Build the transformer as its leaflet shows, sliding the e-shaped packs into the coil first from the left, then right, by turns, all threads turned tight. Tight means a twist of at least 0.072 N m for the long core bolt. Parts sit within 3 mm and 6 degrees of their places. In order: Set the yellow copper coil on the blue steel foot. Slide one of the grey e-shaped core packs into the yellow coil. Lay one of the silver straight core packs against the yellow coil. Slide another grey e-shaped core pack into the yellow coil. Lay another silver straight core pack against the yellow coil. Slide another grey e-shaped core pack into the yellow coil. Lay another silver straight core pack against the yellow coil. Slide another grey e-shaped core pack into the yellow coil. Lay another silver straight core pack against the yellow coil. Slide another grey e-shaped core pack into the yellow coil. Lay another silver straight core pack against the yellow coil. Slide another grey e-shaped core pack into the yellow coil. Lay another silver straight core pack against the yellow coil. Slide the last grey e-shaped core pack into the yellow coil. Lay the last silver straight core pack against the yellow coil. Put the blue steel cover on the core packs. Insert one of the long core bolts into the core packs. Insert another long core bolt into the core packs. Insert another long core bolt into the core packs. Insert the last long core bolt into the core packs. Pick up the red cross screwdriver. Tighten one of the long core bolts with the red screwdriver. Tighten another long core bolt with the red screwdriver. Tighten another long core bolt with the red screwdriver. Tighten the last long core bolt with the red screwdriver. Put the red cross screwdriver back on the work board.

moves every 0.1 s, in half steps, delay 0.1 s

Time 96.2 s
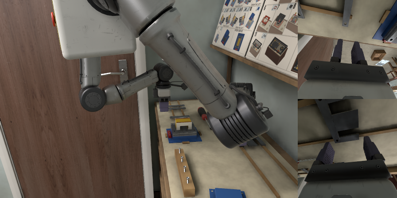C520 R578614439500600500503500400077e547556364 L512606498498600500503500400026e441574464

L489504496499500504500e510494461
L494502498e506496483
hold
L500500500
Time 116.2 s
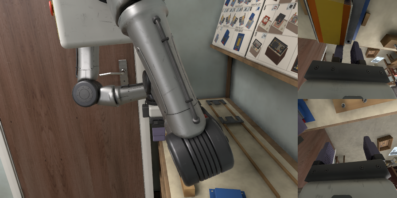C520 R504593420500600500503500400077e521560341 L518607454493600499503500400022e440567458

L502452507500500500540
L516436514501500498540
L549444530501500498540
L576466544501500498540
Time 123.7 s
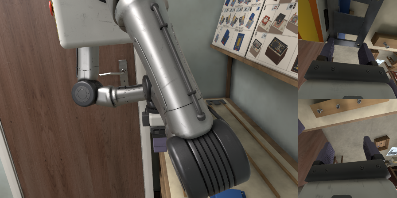C520 R505593404500600500503500400077e521552324 L519608446500600500501500400063e439568463

L500500511
L499498502
R501500498
hold
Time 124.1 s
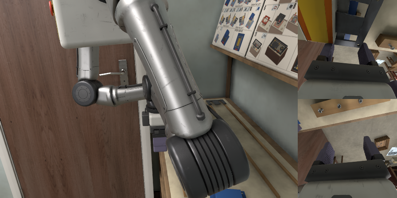C520 R505593404500600500503500400077e521552325 L518608449500600500502500400063e438568464

hold
L501500504
L499500510
L499500521
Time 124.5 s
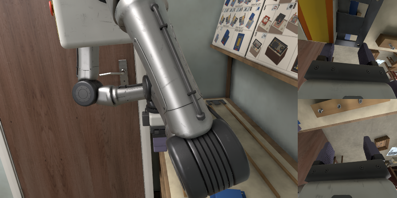C520 R505593404500600500503500400077e521552325 L518608450500600500501500400063e438568464

L499500527
L499500532
L499498532
L501500528
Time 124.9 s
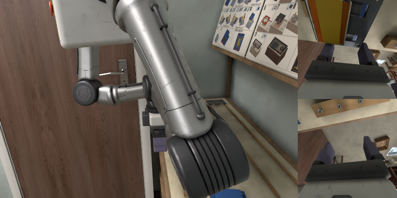C520 R505593405500600500503500400077e521552325 L518609455500600500501500400063e438568468

L501500522
L499500515
L499500508
hold
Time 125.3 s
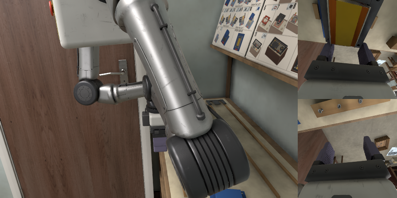C520 R505593404500600500503500400077e521552324 L518609460500600500501500400063e437569470

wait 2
L499500502500500500510
L499500502500500500508
hold
L500500500
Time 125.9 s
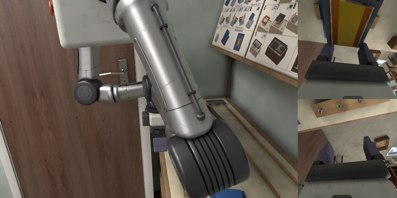C520 R505593404500600500503500400077e521552325 L518609460500600500501500400067e437569470

hold
hold
L500496500
L498488499
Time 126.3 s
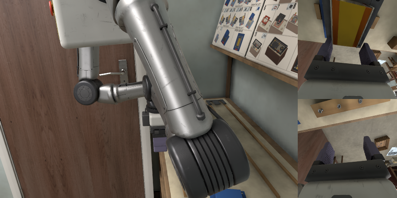C520 R505593405500600500503500400077e521552325 L518609460500600500501500400071e437569470

L491480507
L479474522
L472480549500500500460
L473494575500498500460
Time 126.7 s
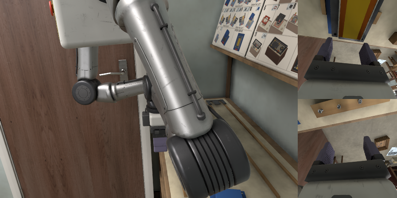C520 R505593404500600500503500400077e521552324 L514604465500600500502500400071e434568473

L482508593500498500460
L492512599
L505516599
L521522597500500500463
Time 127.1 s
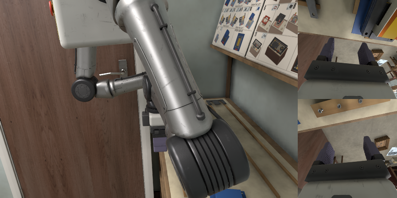C520 R505593405500600500503500400077e521552324 L512607485500600500502500400054e431568484

L531526587501498498500
L533530575
L526528552
L514524526
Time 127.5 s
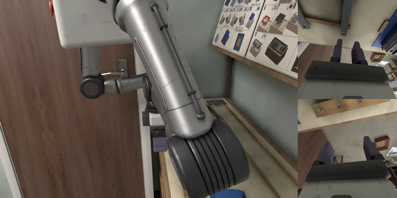C520 R505593405500600500503500400077e521552324 L519612501500600500503500400026e437568492

L504516508
hold
hold
hold
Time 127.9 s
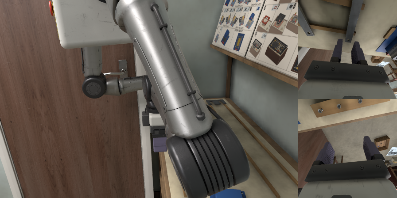C520 R505593405500600500503500400077e521552325 L519614502500600500503500400026e438568493

L501508498
L503514499
L503516499
L502512501
hold
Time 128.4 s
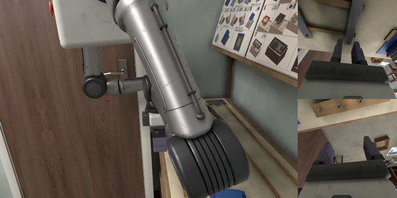C520 R505593405500600500503500400077e521552325 L519617501500600500503500400026e438568493

hold
L500500500500500500474
hold
hold
hold
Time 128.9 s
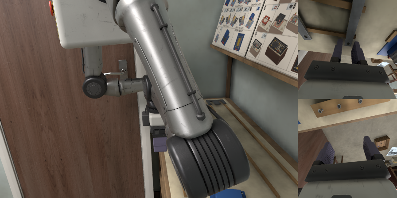C520 R505593405500600500503500400077e521552325 L519618501500600500503500400024e438568493

hold
hold
L500498500
L499494497
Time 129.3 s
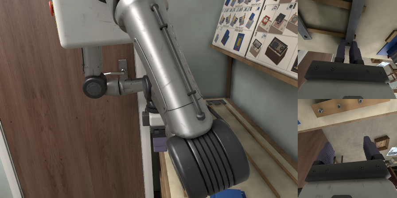C520 R505593404500600500503500400077e521552325 L519618501500600500503500400015e438568493

L499486491
L497472471499500502500
L493462449501500504500
L490456422500502506500
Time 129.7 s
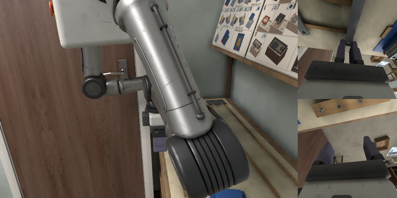C520 R505593405500600500503500400077e521552325 L519612496499600500503500400015e438569490

L487456406500502506500
L489460405500500506500
L492470414500500506500
L499486436
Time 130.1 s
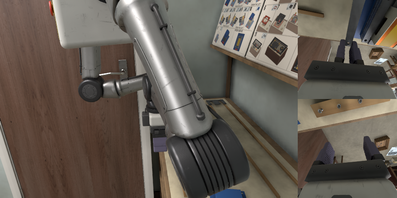C520 R505593404500600500503500400077e521552325 L516604477494600500503500400015e438569480

L505500457499500502500
L506508477
L506508489
L504506495
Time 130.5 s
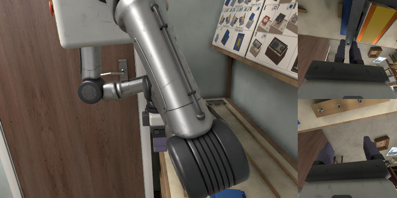C520 R505593404500600500503500400077e521552325 L517605471493600500503500400015e439569476

hold
hold
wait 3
L501500503
hold
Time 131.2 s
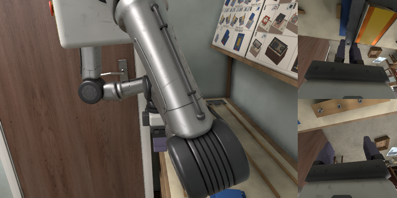C520 R505593404500600500503500400077e521552325 L517605470493600500503500400015e440569476

hold
hold
L501502498
L501506496
L501508496
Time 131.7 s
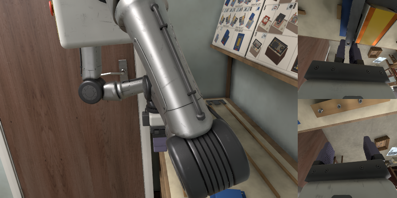C520 R505593405500600500503500400077e521552325 L518606470493600500503500400015e440569476

L501508498500500500510
L500506500500500500507
hold
hold
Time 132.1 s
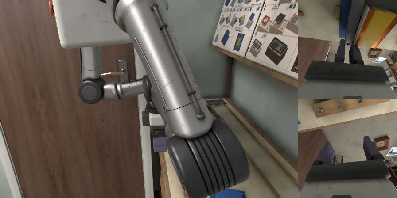C520 R505593405500600500503500400077e521552325 L518607470493600500503500400015e440569476

hold
hold
L498498499
L496490501
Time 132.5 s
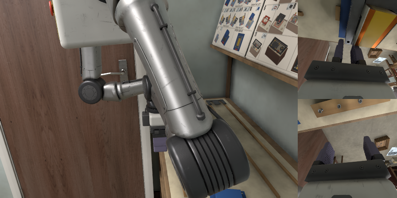C520 R505593405500600500503500400077e521552325 L518607470494600500503500400022e440569476

L495480502500500500540
L503464516500500500540
L518452532500500500540
L539462556500500500540
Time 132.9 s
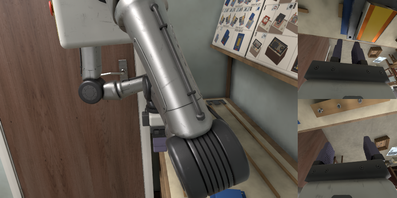C520 R505593404500600500503500400077e521552325 L519600473494600500503500400036e441570478

L559482574501500498540
L567500585501500498532
L569508586499500497500
L569514586499500497500
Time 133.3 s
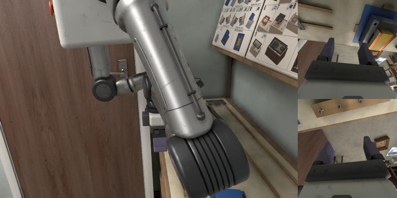C520 R505593405500600500503500400077e521552325 L532599490495600500503500400072e454570487

L569514586
L569514586501500496500
L569514586
L567516585
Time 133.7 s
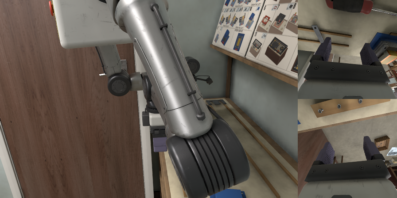C520 R505593404500600500503500400077e521552324 L546602508496600500503500400077e468567497

L567516585501500498500
L570516584501500496500
L569518586
L568522584501500496500
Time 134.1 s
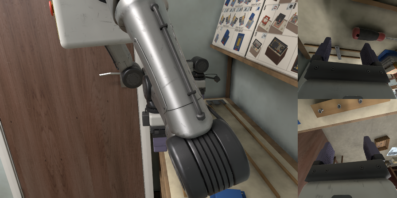C520 R505593404500600500503500400077e521552324 L561606526498600500503500400077e482560507

L566526583
L561530575501500496500
L552528563
L531524539501500498500
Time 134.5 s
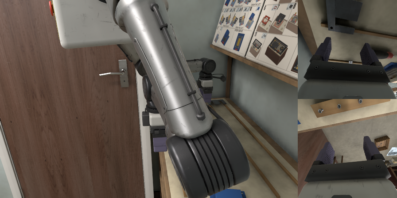C520 R505593405500600500503500400077e521552325 L573611542499600500503500400077e498550514

L513518517
L501514503
hold
hold
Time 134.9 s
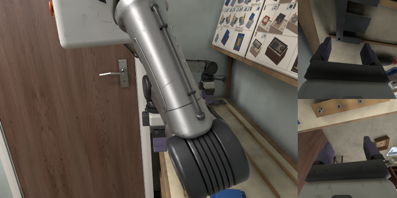C520 R505593404500600500503500400077e521552325 L575614544500600500503500400077e502547515

hold
L498504499
L498510499
L499514497
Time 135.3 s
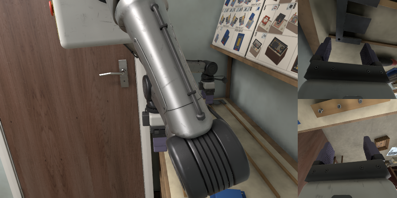C520 R505593405500600500503500400077e521552325 L575615544500600500503500400077e502547514

L501516498
L500514500
L500510500
hold
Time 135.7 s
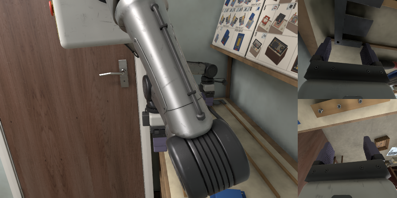C520 R505593405500600500503500400077e521552325 L575618544500600500503500400077e503546514

hold
L500500500500500500460
L500500500500500500460
L500500500500500500460
hold
L500500500500500500460
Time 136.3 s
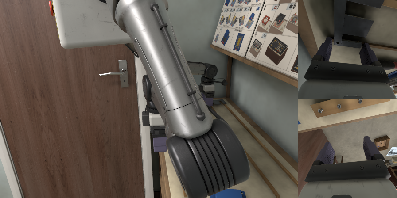C520 R505593404500600500503500400077e521552325 L575618543500600500503500400065e503546514

L500500500500500500490
L500500500500500500490
L498496499500500500490
L497490497
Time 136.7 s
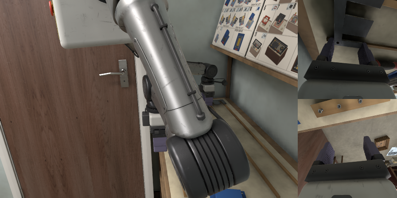C520 R505593404500600500503500400077e521552325 L575618543500600500503500400063e503546514

L491480490
L483472481
L467468467
L453468454
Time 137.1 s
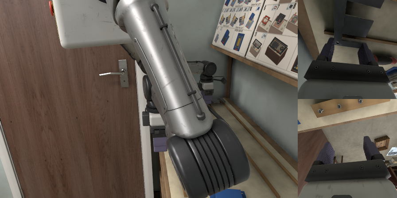C520 R505593405500600500503500400077e521552325 L571612539500600500503500400063e495552513

L440472441
L436478435
L434484430
L434488430e426536457
